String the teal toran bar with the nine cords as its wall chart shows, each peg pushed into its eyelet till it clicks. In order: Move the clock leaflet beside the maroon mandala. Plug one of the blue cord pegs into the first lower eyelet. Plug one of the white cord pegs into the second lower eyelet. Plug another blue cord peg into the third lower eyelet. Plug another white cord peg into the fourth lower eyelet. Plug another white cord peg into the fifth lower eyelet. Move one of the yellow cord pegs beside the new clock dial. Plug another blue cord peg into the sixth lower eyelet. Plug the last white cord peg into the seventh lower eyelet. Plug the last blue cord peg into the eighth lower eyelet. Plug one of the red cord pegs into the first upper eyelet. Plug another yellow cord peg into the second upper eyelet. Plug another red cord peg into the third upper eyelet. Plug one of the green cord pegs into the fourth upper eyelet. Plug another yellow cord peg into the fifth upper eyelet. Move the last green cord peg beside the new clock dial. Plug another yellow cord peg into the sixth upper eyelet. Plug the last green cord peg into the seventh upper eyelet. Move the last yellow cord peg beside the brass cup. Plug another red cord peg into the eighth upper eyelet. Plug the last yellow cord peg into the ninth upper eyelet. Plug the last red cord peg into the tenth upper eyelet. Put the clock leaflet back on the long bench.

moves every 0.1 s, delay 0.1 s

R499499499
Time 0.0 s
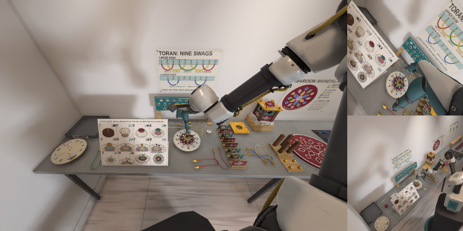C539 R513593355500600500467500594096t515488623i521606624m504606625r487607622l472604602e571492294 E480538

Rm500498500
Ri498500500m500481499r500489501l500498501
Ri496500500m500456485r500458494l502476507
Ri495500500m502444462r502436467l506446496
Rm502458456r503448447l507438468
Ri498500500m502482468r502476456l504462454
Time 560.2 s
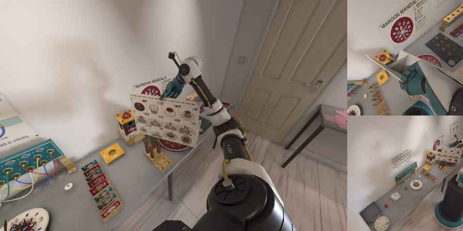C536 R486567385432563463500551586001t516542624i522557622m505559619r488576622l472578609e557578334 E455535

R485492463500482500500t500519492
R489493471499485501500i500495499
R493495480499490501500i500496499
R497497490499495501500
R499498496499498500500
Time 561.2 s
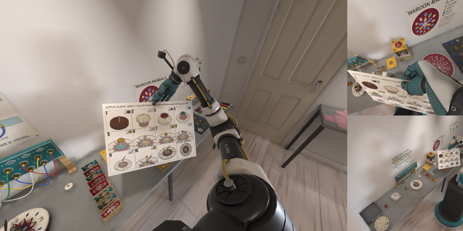C536 R479564369445563445475550583000t515545623i523558623m504558620r488576622l472578609e554579335 E455535

B501503519
B501504528
B501506536
B501507543
Rt501515494 B502508550
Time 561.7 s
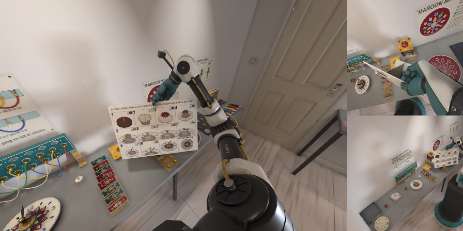C536 R479564369445563445475550583000t515543623i522556622m505556619r488576622l472578609e553579335 E455535

B502509557
B502511563
B502512569
B502512574
B502513578
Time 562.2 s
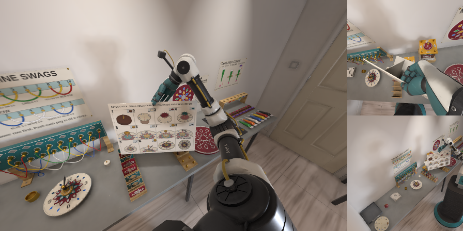C536 R479564369445563445475550583000t514542623i522556622m504557619r488576622l472578609e553579335 E455535

B502513581
B502514584
B502514586
R500498498501501500500 B502515587
B502514587
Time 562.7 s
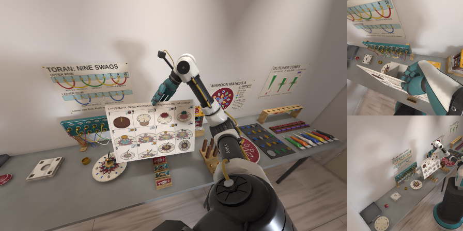C536 R479564369445563445475550583000t514543623i522556622m504557619r488576622l472578609e554579335 E455535

B502514586
R501497498500500500500 B502514585
B502514583
B502513578
B502513576
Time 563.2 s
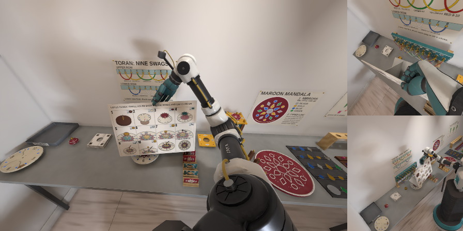C536 R480564369445564446476550583000t514543623i522556622m504557619r488576622l472578609e555579334 E455535

B501512571
B501511566
B502509559
B502508553
B501508547
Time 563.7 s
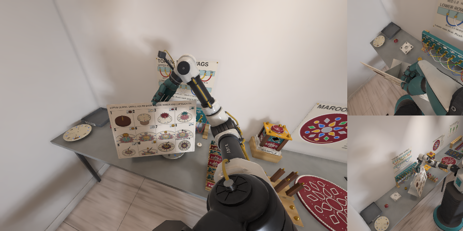C536 R480564369445564446476550583000t514543623i522556622m504557619r488576622l472578609e555579335 E455535

B501507539
B501505531
B501504523
B500502515
hold
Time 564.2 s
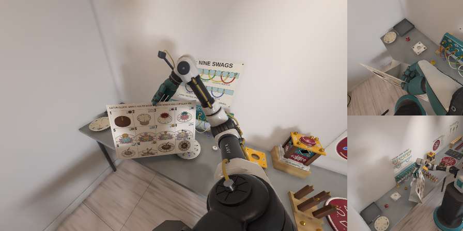C536 R480564369445564446476550583000t514543623i522556622m504557619r488576622l472578609e555579335 E455535

hold
hold
hold
R498497498
hold
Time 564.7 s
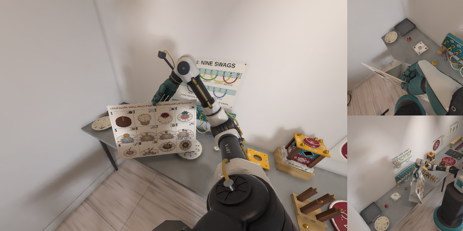C536 R480564369445564446476550583000t514543623i522556622m504557619r488576622l472578609e554579335 E455535

hold
hold
R497498507500503502500
R492499517500506504500
R487500528500510506500
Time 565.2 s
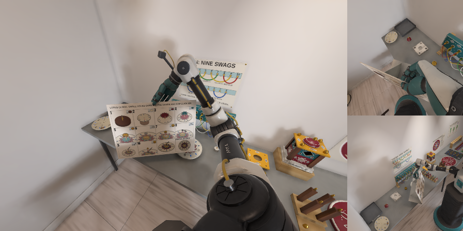C536 R479564370444564447476550584000t514543623i522556622m504557619r488576622l472578609e554579335 E455535

R483503535500512507500
R480507540499514507500
R478511543499516507500
R476515543498516505500
R475518540498516504500
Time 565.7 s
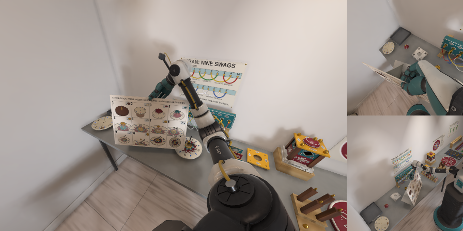C536 R471567387429556458488549586000t514543623i522556622m504557619r488576622l472578609e541585336 E455535

R472523536498516502500
R470527532498516500500
R468530526498515498500
R466532521499513496500
R464532514500511493500
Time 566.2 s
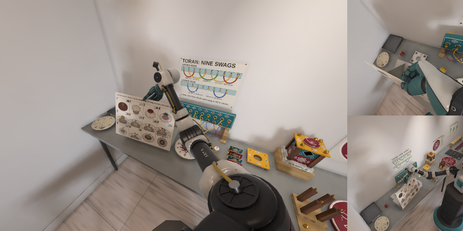C536 R458579406419553475508552585000t514543623i522556622m504557619r488576622l472578609e520589334 E455535

R463532508500510492500
R466529502500508492500
R473527498500505493500
R484525498501503495500
R493526499501503497500
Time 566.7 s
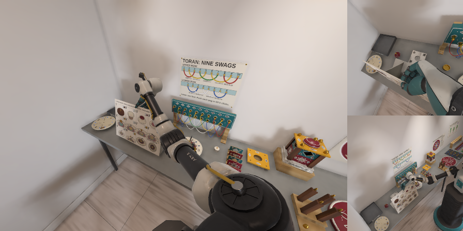C536 R443595411423562485525551582000t514543623i522556622m505557619r488576622l472578609e501590329 E455535

R502524503501504498500
R508520506500505500500
R516518512500507500500
R520517515500508500500
R520517514499508499500
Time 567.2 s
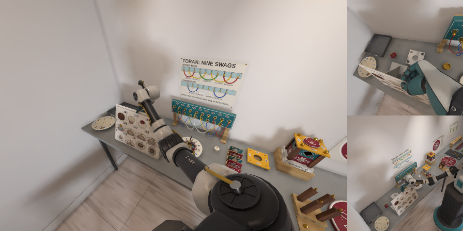C536 R444606414424564491532549581000t514543623i523556622m505556619r488576622l472578609e501593327 E455535

R517514511499507500500
R510507506500505500500
R505502501
hold
hold
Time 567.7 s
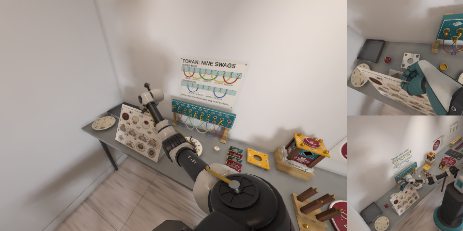C536 R450611420423564498540550577000t515543623i523556622m505556619r488576622l472578609e504594328 E455535

hold
Rt500508497i500497499m500497499
R502503499t499500500i500501500m500500501
Rt500498500i500502500m500502500r500502500l500502500
Rt499497499i500505500m500505500r500505500l500505500
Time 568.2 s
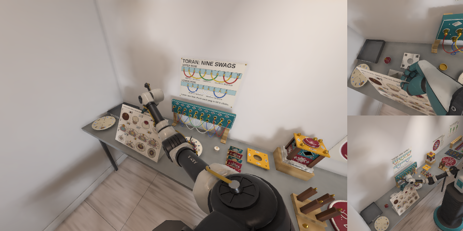C536 R450611420423564499540550577000t516541624i523556622m505555619r488576622l472578609e504594328 E455535

Rt499485500i500513502m500513503r500511500l500510500
Rt499480500i499513503m500514505r500508500l501504500
Rt500480499r500502500l501500500
Rt500491500i499504501m500505503r500495500l500496500
Rt500499500i499502500r500491500l499495500
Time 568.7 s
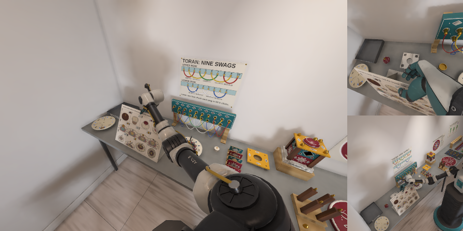C536 R450612420423564498540550577034t515521624i522570625m505570623r488586622l473585609e504595328 E455535

Rt500503501m500502501r500490500l499493500
R499497499500501500500l500493500
R497497502499503499500
R497494504499504499500
R499489505
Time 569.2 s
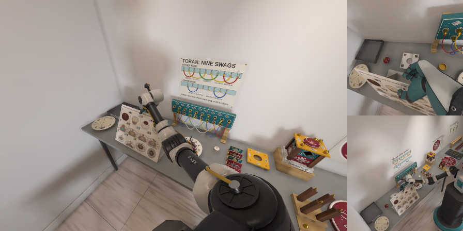C536 R450612420424565499541550576037t515520624i521572625m504573625r488574622l472576609e503594328 E455535

R502485506
R505480507
R506478508
R507476509
R506478508
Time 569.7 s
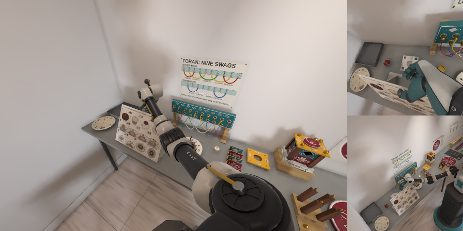C536 R451606424424565501543550575037t515521625i521572625m504573625r488574622l472575609e501587331 E455535

R505481506
R502480502
R498474496
R493469487
R488468477
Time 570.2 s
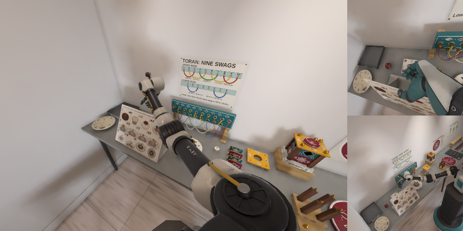C536 R453596427424565501543550575037t515521625i521572625m504573625r488574622l472575609e500580333 E455535

R484471469
R482476464
R482483465
R485488470
R490494479
